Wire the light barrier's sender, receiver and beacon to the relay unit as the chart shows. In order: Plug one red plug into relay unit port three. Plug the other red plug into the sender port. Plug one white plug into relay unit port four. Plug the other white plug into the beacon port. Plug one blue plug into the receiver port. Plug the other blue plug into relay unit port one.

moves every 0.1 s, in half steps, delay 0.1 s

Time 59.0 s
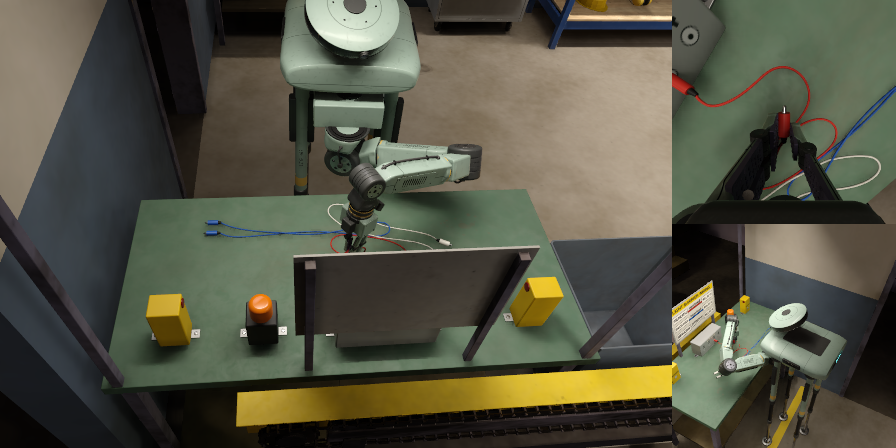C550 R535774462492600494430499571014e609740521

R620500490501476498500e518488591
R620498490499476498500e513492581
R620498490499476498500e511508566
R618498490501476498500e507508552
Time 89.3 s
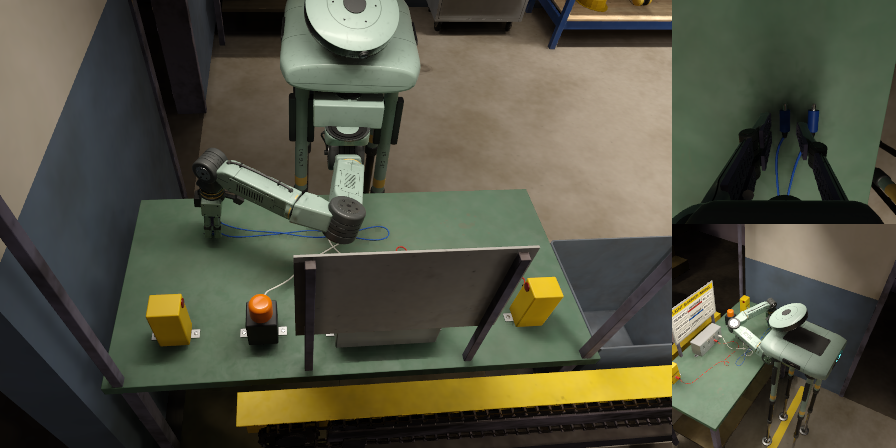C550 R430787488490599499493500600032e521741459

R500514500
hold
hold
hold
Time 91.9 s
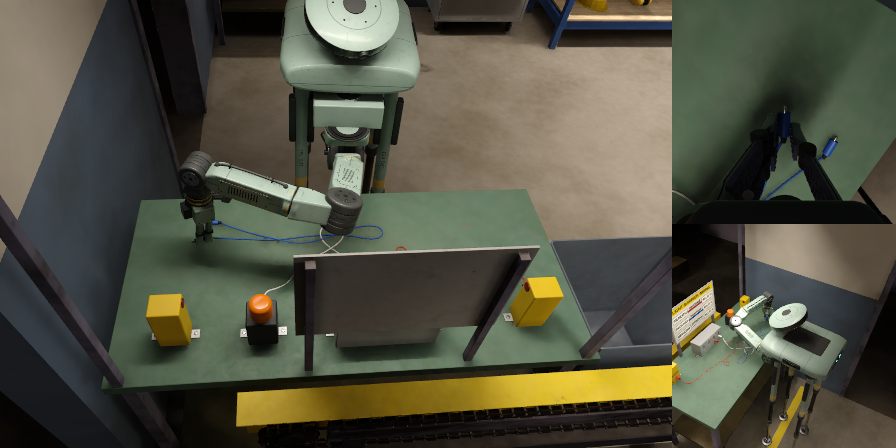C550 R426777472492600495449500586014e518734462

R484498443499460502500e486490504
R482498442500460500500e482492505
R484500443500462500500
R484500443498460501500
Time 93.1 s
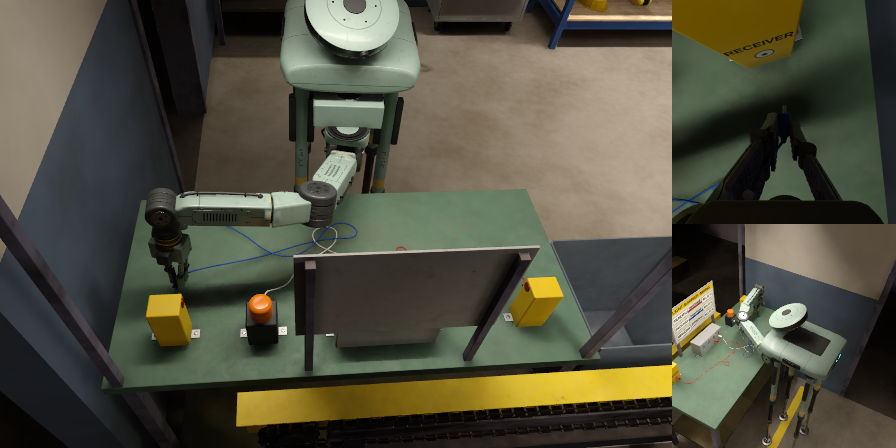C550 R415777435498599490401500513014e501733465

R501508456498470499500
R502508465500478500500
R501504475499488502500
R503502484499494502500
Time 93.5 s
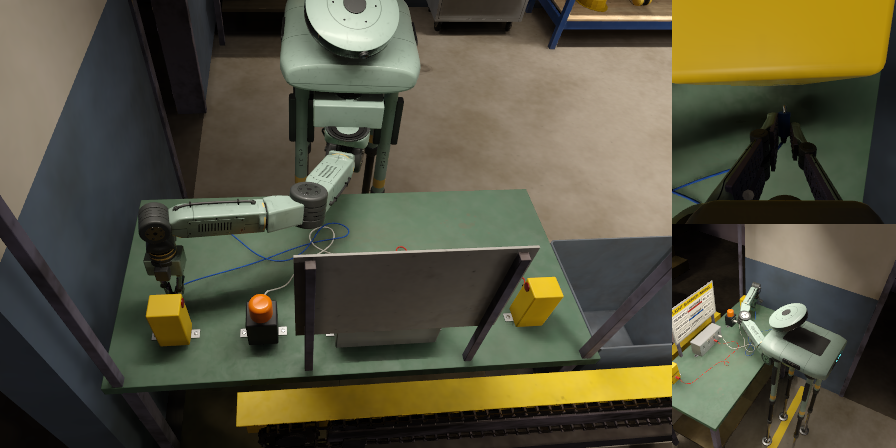C550 R415779428501599490400500495014e498734466

hold
R501500498
hold
hold
hold
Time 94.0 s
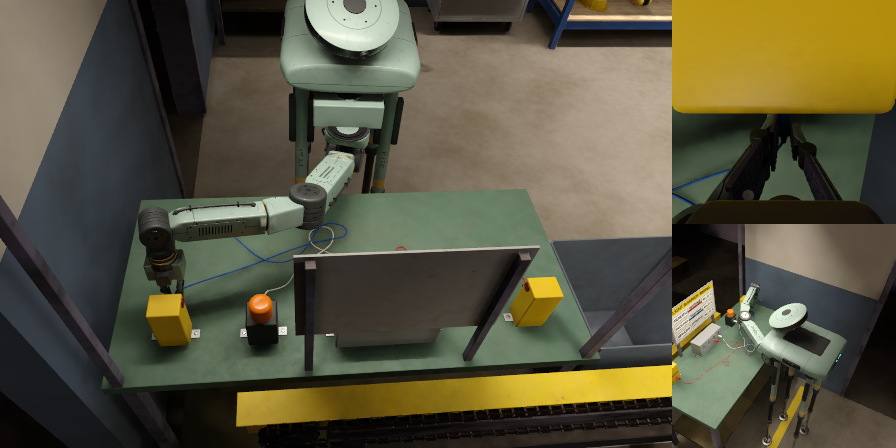C550 R416779425500599489400499492014e498735465

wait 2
R499500496501496498500
R501502490501494498500
R502502488501494498500
R502502488500496500500
R502500488e495496503
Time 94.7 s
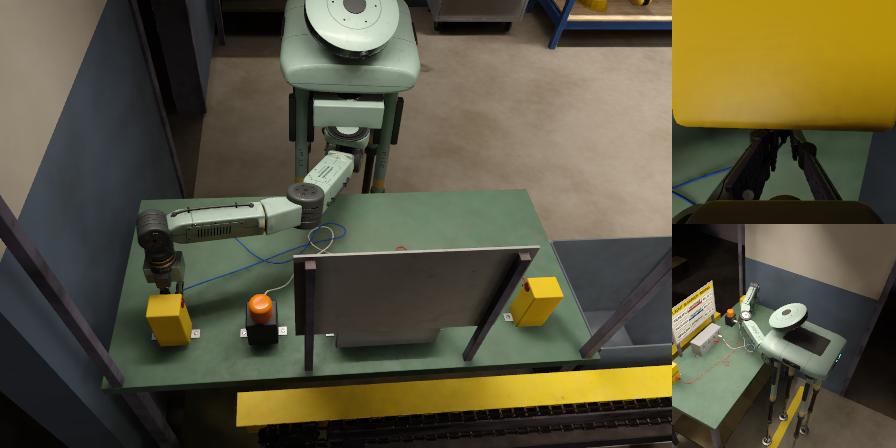C550 R416779424501599490401500489014e496735466

R500502485e493496504
R501500484
R502500480
R502500480
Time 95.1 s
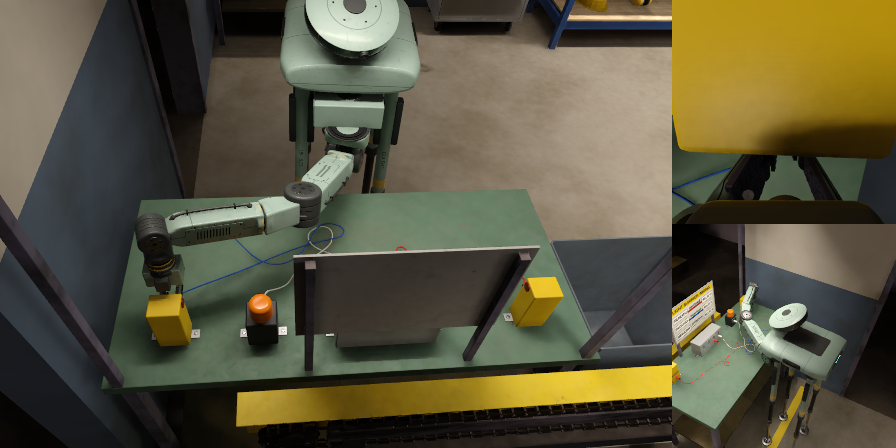C550 R416779421502600491401500489014e494735467

R502500480
R502500480
hold
hold
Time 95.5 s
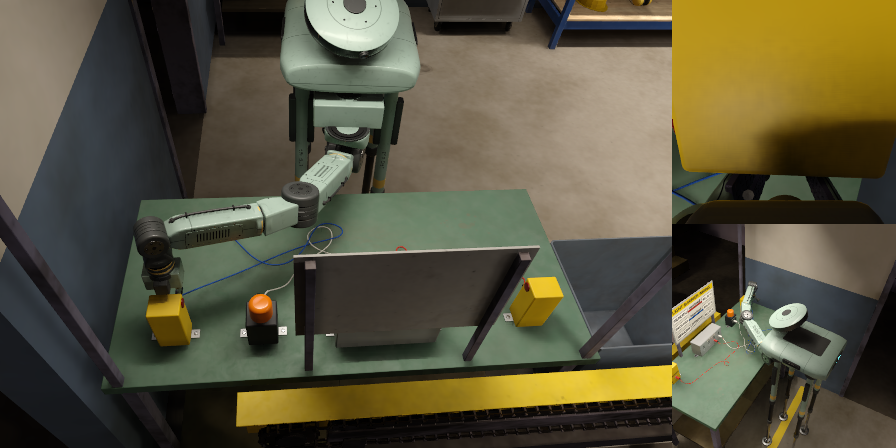C550 R416779420502600492401501489014e493736467

R500500494
R499500502
hold
R501500502
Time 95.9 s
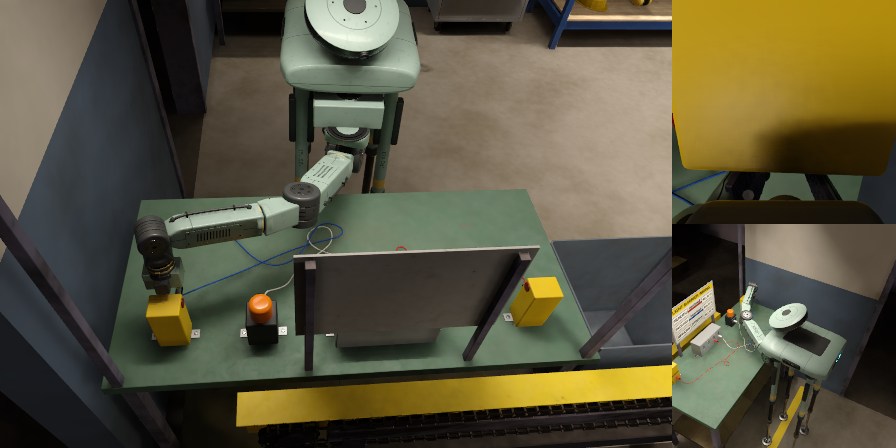C550 R416780420501599490401500489014e495735466

hold
hold
R500500500500498500518
R500498500500500500500
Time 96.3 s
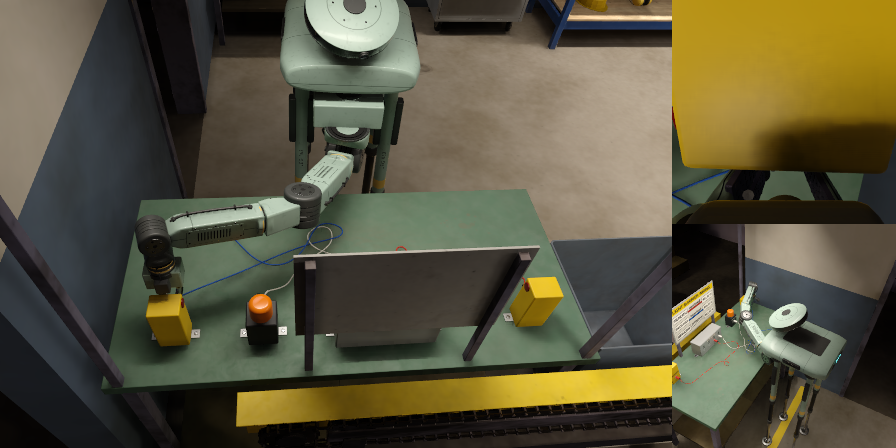C550 R416780420501599490401500489014e495735466

R499494502498502499500
R498488508498504499500
R497480516496508499500
R498472527492514500500
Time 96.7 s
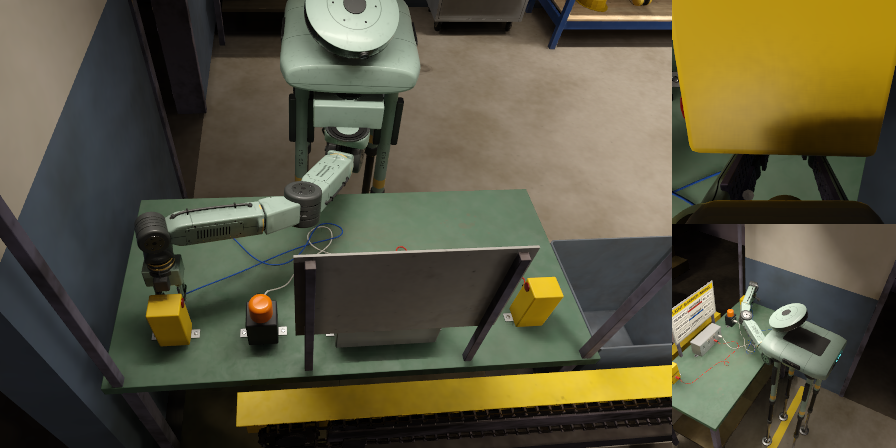C550 R416777422501599488400500491032e495734467

R501468538488524498500
R503472547485530500500e544466499
R507482554483534501500e552474495
R509490559483534501500e556498488
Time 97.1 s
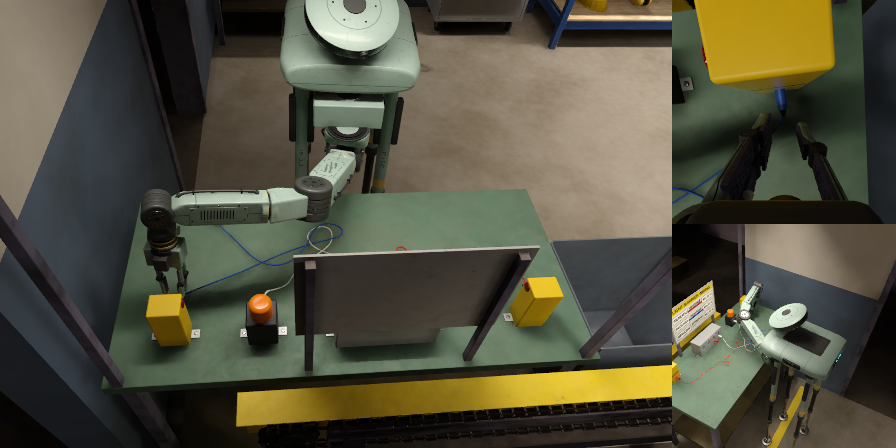C550 R416772431498597477401500511032e504728466

R510494562482536503500
R510496562484536504500e552510487
R512496562484536505500e548518485
R512496562486536506500
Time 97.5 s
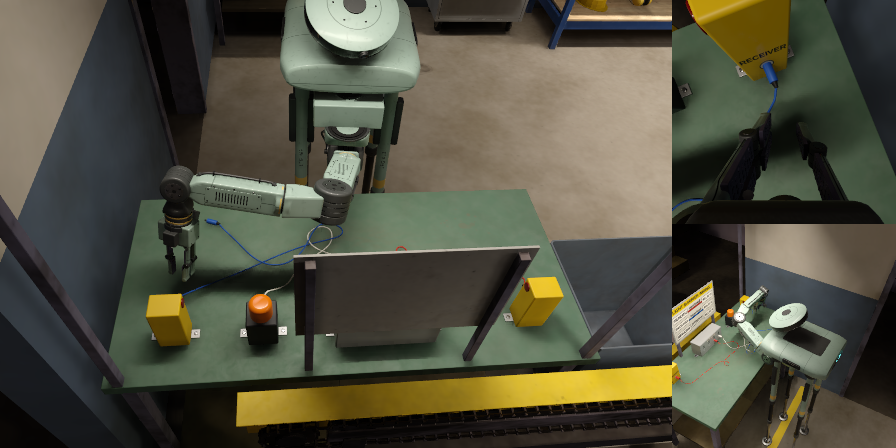C550 R419771444487593466407501537032e515730463

R511498560488536507500
R512498564489536507500
R511502566493538504500
R511504566498538501500
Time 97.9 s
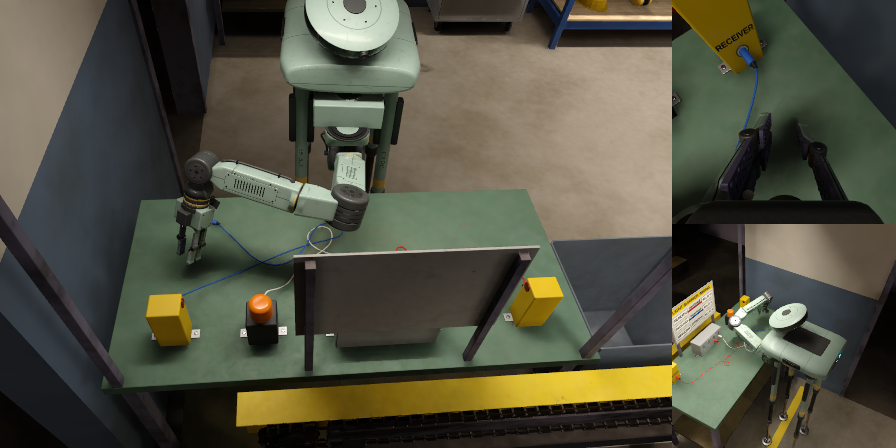C550 R421770457474589463420501560032e524732462

R513506567503538497500e524510497
R513506567508538494500e516510496
R513508567512536489500
R512508564513536485500
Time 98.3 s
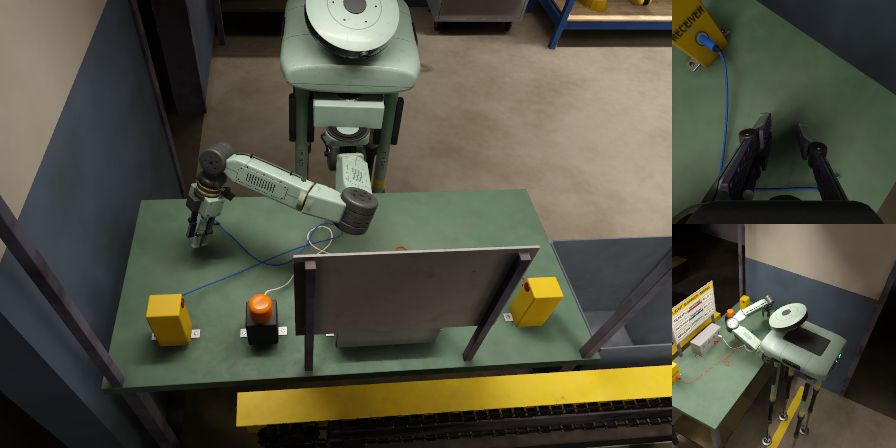C550 R424771471468592475439501579032e528735461

R512510562511536485500
R512510564509536484500
R512512562510536482500e477504499
R512514556508536481500
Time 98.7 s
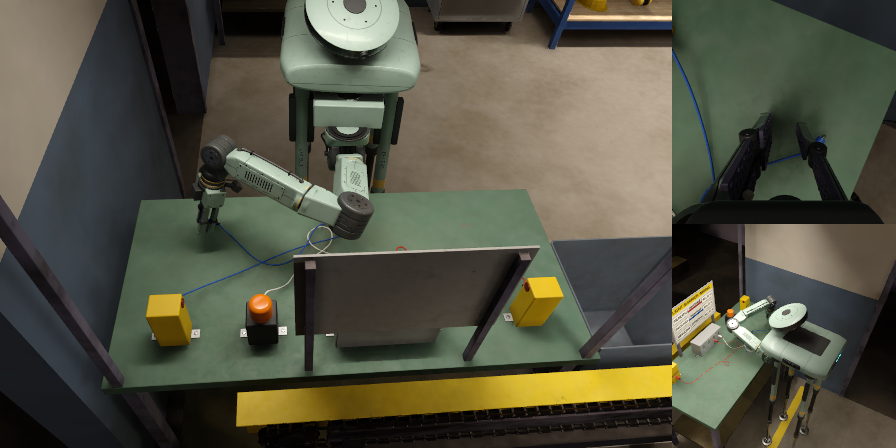C550 R426774484475596489461501592032e524737460

R512520550506534481500
R511522547506534481500e472496502
R509522540505530483500e476492503
R507518531504524487500e480496502
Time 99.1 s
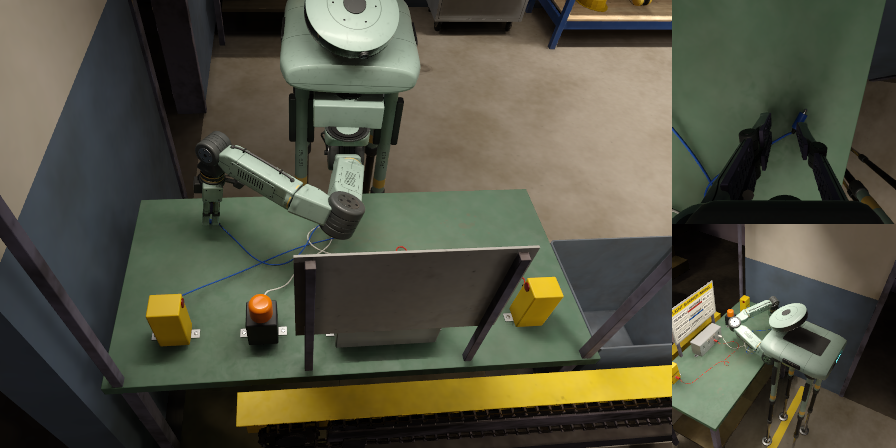C550 R429778494486599497485501599032e519736461

R506514523503518490500
R502508513500512494500
R502502507
R501500502
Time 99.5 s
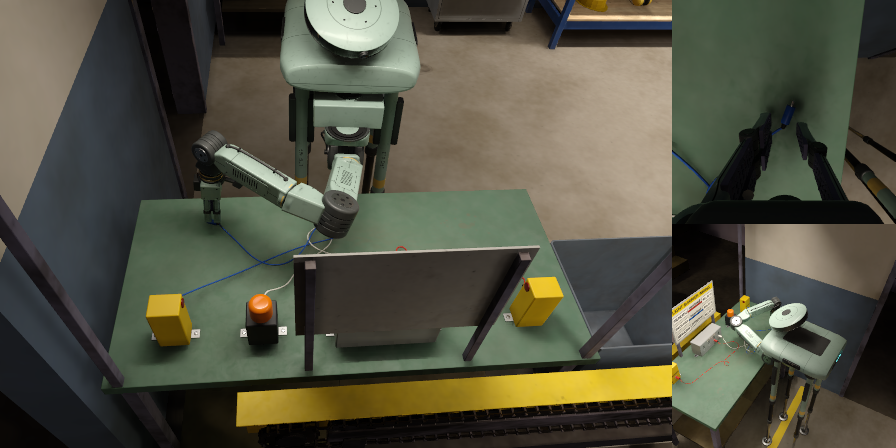C550 R430780497490600499494501600032e516737461

hold
hold
hold
R500504500502504501500
R498508499502510501500
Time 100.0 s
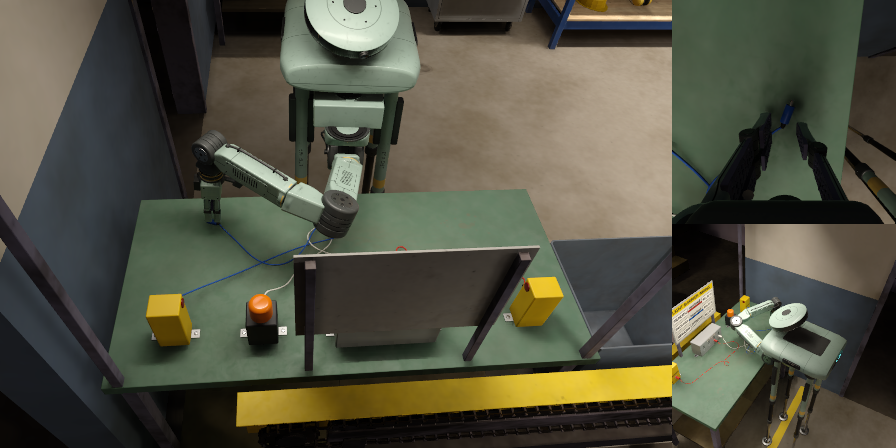C550 R430780497490600499494501600032e516737461

R498514499502520501500
R498520501500530500500
R498526501500534500500
R498528501500534500500
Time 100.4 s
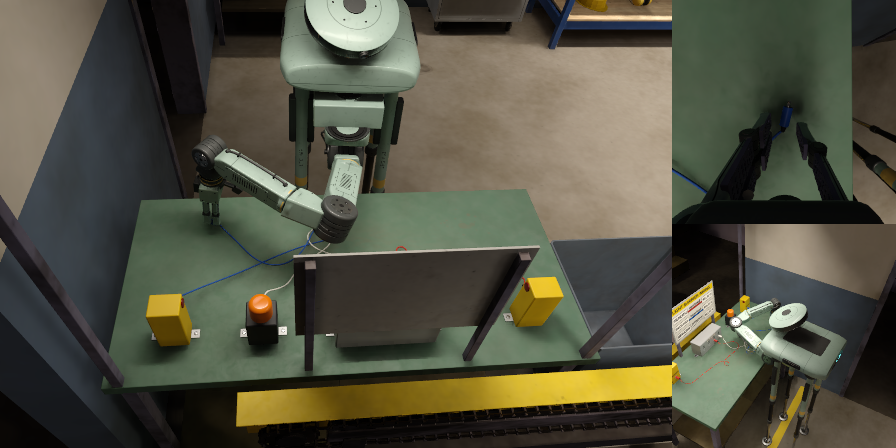C550 R429783498490600501510500599032e516740460

R498528501500528500500
R498528501500520500500
R500522500
R500512500
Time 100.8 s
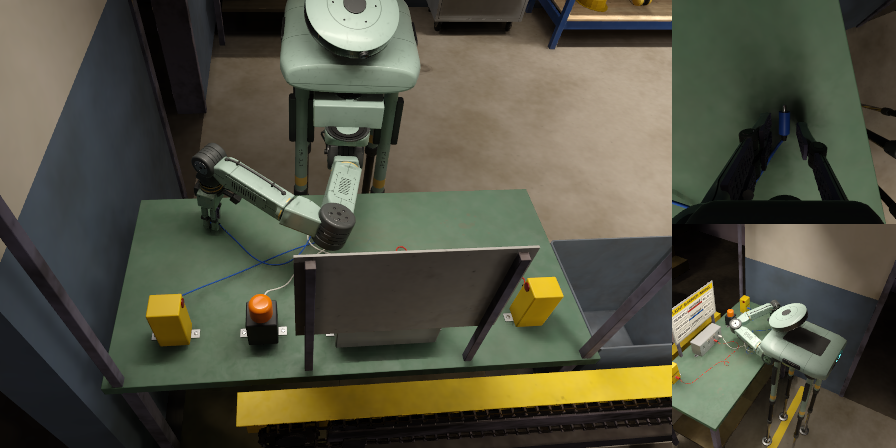C550 R429789498491600504528499596032e515747458

R500506500
hold
hold
R500500500500500500468
hold
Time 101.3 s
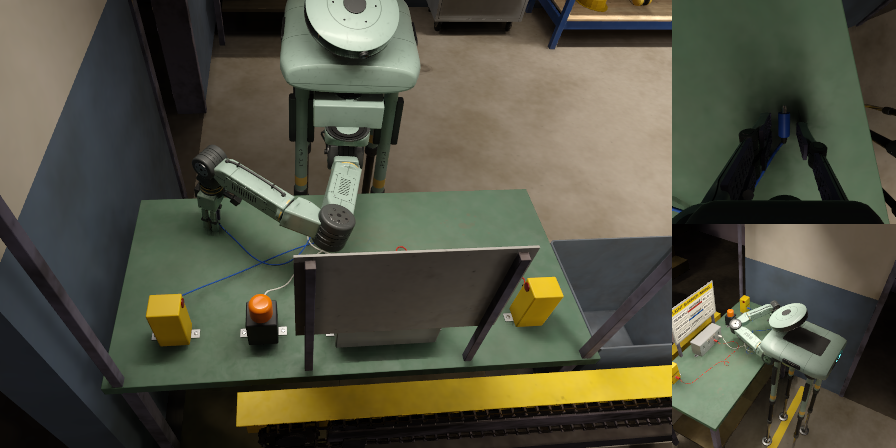C550 R429790498491600503528499596032e515747458

hold
hold
hold
hold
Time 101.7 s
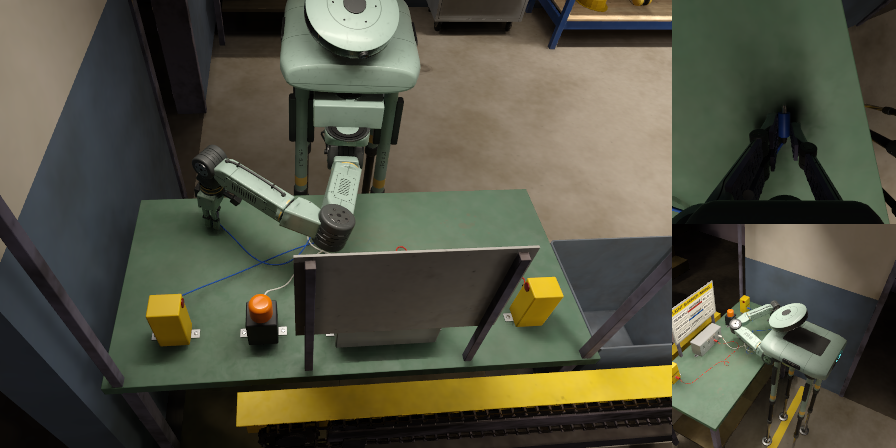C550 R429790498491600503528499596014e515747458

hold
hold
hold
hold
R502494499e506488502
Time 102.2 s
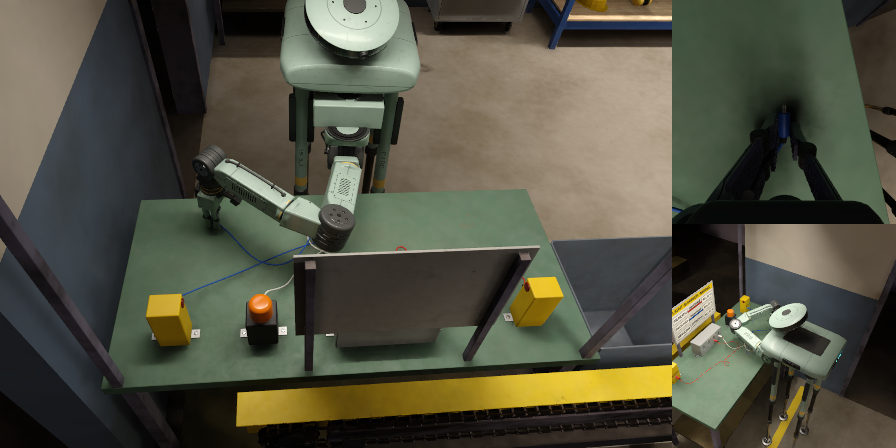C550 R429790498491600503528499596014e515747458

R507484498498498501500e508484502
R517468493498492501500e518482501
R531456488500484500500e530476503
R552448480501476498500e553472504
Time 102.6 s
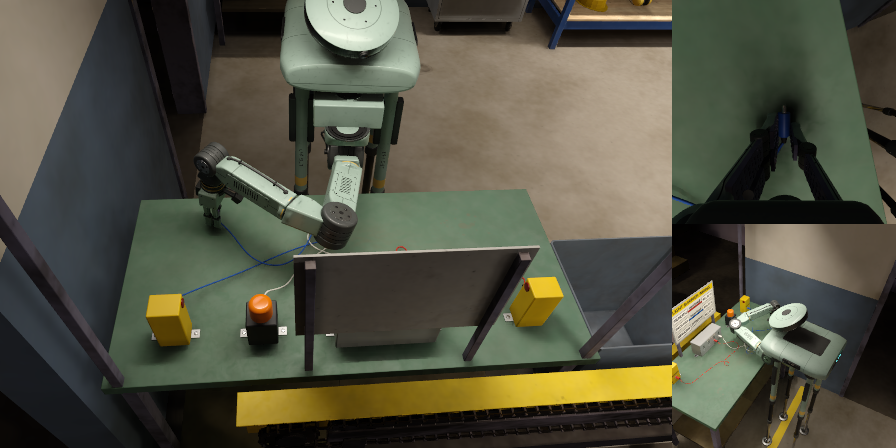C550 R431786497490599502525501597014e519743459

R570448475500470500500e574472506
R587458470500464500500
R596470465501462498500
R603484462502462499500
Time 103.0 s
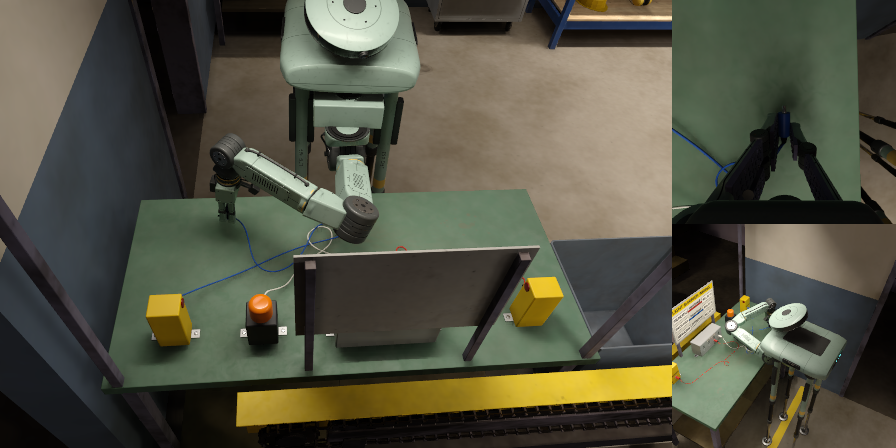C550 R444777492489599500506501600014e531740460

R608494462502462499500e618510523
R610500460501460498500e631490542
R610500460501460498500e633478559
R610498460501460498500e623488564
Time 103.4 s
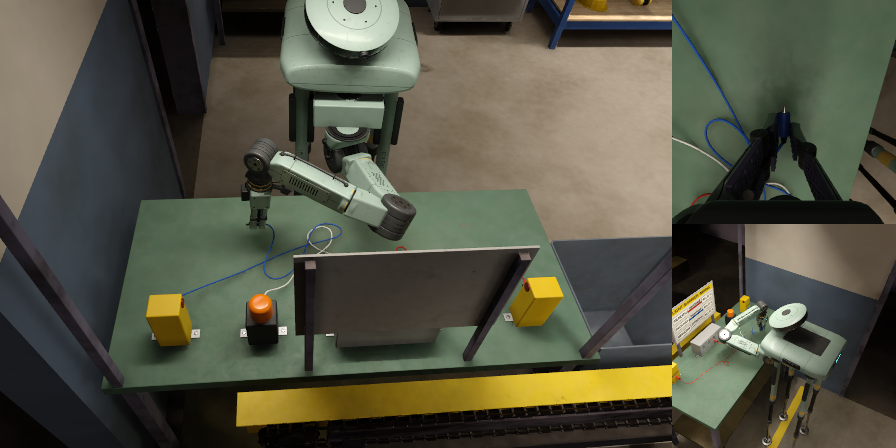C550 R465775485489599498478500598014e556740465

R608498460501462498500e609512560
R606498459501462498500e605502574
R610498460500462500500e606492593
R610498462498462499500e593496593
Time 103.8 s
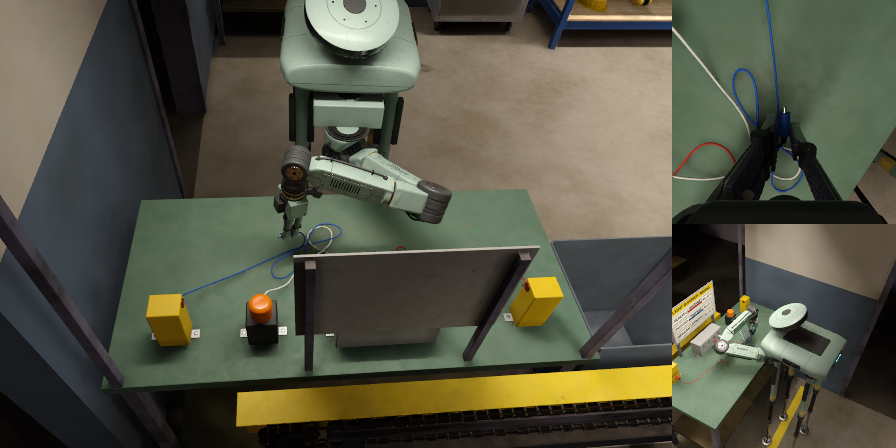C550 R491774475491599495449499586014e586739484

R610500460499462498500e581492598
R609498458501460498500e570486601
R610498460501460498500e558496593
R610498462501462498500e549512580
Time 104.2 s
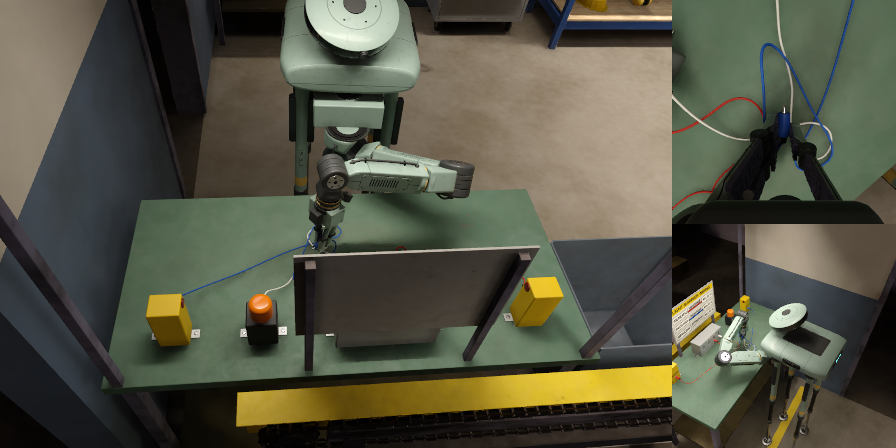C550 R514774467492599493427499569014e601738504

R610498460501462498500e542512575
R606498459498462499500e529484582
R606498461499462498500e522476578
R608498460499460498500e517490562
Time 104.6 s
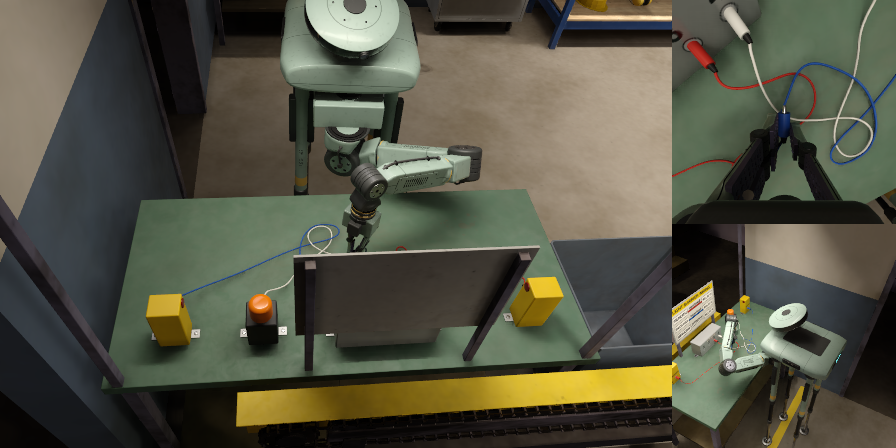C550 R536774459495599491411499546014e608737520

R608498460500460500500e513502546
R605502459500462500500
R597504456499462498500
R580514451499464498500
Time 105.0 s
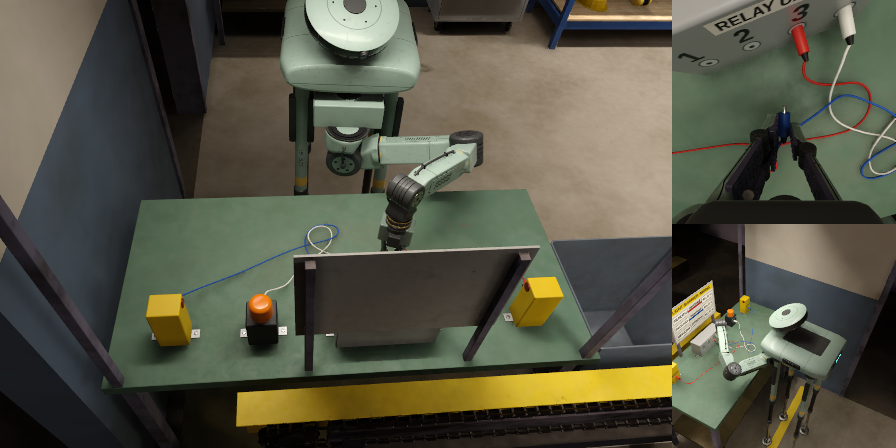C550 R559774451497599490402499520014e610739528

R562520446499464498500e497498489
R537524447498472499500e494500477
R516522453498480499500e494502473
R504518466498488499500e494502477
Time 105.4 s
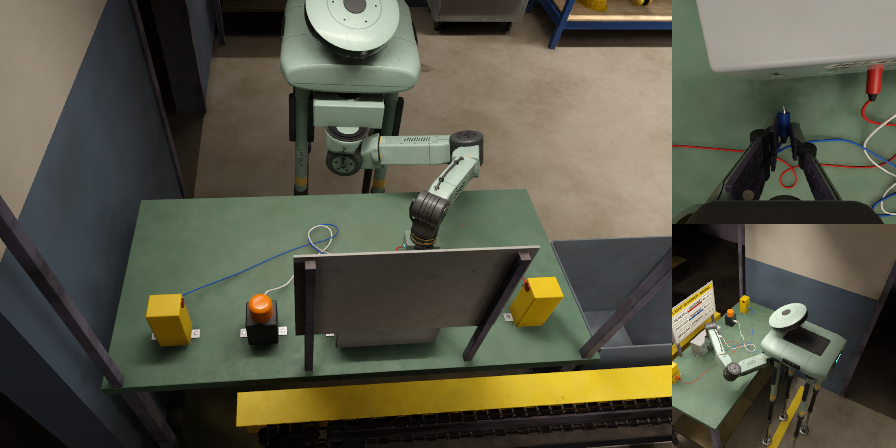C550 R570778440500599490400499497014e609739524

R500508479499494498500
R499502491
R499500498
hold
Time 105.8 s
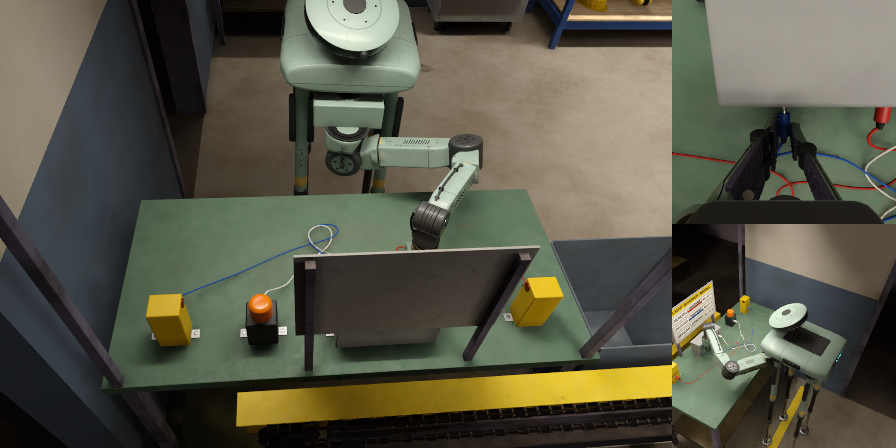C550 R571779437501599489400500493014e609739522

hold
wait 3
R500500494501496502500
R500502487
R501502484502496501500
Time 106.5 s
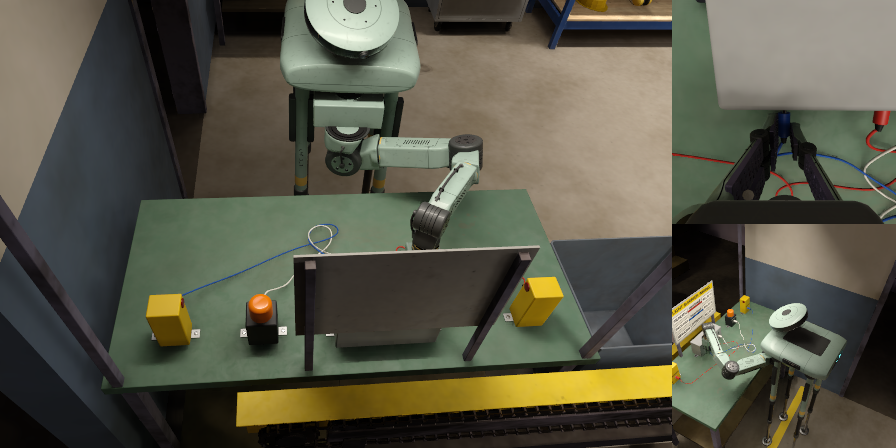C550 R571779435500600490400499491014e608739521

R501500484
R501498484
R501500482
R502500480
